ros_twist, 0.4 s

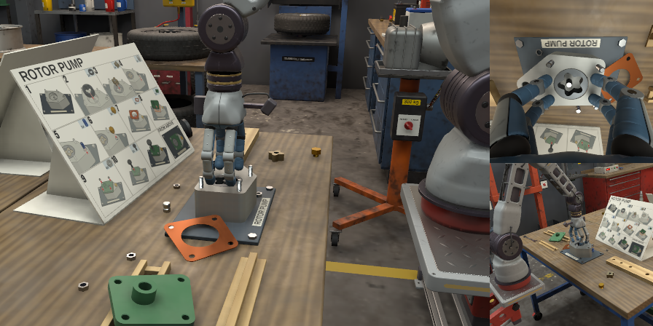R 736 31 84, 0 1 -100, -1 100 1, 57, tips 19 -36 146, 18 37 146, -18 36 146, -18 -37 146. Base. Camera 554 849 405, 16 -92 -34, -98 -18 1

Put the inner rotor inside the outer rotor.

twist: {linear: {x: -0.012, y: -0.088, z: 0.097}, angular: {x: 0.00, y: 0.00, z: 0.15}}
gripper: {position: 0.041}
thumb: {thumb_x: 0.000, thumb_y: 0.019, thumb_z: 0.002}
index: {index_x: 0.000, index_y: -0.022, index_z: 0.002}
middle: {middle_x: 0.000, middle_y: -0.022, middle_z: 0.002}
ring: {ring_x: 0.000, ring_y: 0.022, ring_z: 0.002}
cmd_vel: {linear: {x: 0.000, y: 0.000}, angular: {z: 0.000}}
